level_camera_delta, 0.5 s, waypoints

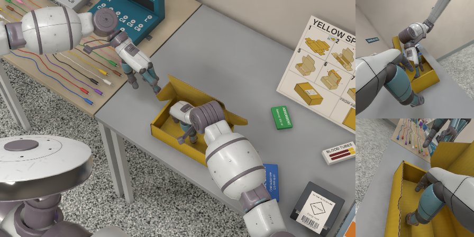R 21 1460 898, 7 100 6, -56 -1 83, 51, tips 21 8 153, 23 105 154, 9 54 93. L -109 1351 992, 24 93 -27, -76 35 54, 55, tips 21 -8 153, 22 -113 155, 9 -54 92. Base. Camera 1483, 0 84 54, 100 0 0

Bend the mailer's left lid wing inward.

R503520501499501500482t501507500i500496500m500499492 L501503502500501501501t500500500i501500500m500500500
